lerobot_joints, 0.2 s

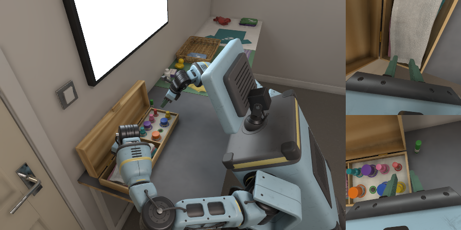R joints 143 50 -100 102 -102 69 -130, 641 -258 109, 53 6 -85, 9 -100 -1, 34. L joints 136 37 -86 89 87 -91 -38, 625 208 116, 25 0 -97, -97 -1 -25, 31. Torso joints 261. Base. Camera 205 697 899, 28 -71 -64, -93 -36 -2
{"right_j1.pos": 143.1, "right_j2.pos": 50.3, "right_j3.pos": -99.6, "right_j4.pos": 101.8, "right_j5.pos": -101.9, "right_j6.pos": 69.3, "right_j7.pos": -130.0, "right_grip.pos": 31, "left_j1.pos": 136.3, "left_j2.pos": 37.2, "left_j3.pos": -86.3, "left_j4.pos": 88.7, "left_j5.pos": 87.0, "left_j6.pos": -91.2, "left_j7.pos": -37.9, "left_grip.pos": 28, "t1.pos": 260.7, "forward.pos": 0.0, "left.pos": 0.0, "turn_left.pos": 0.0}

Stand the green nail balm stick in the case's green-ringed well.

{"right_j1.pos": 141.0, "right_j2.pos": 52.8, "right_j3.pos": -98.7, "right_j4.pos": 96.2, "right_j5.pos": -101.7, "right_j6.pos": 64.5, "right_j7.pos": -139.5, "right_grip.pos": 31, "left_j1.pos": 136.3, "left_j2.pos": 37.3, "left_j3.pos": -86.3, "left_j4.pos": 88.7, "left_j5.pos": 87.0, "left_j6.pos": -91.3, "left_j7.pos": -37.9, "left_grip.pos": 28, "t1.pos": 260.5, "forward.pos": 0.0, "left.pos": 0.1, "turn_left.pos": 0.0}
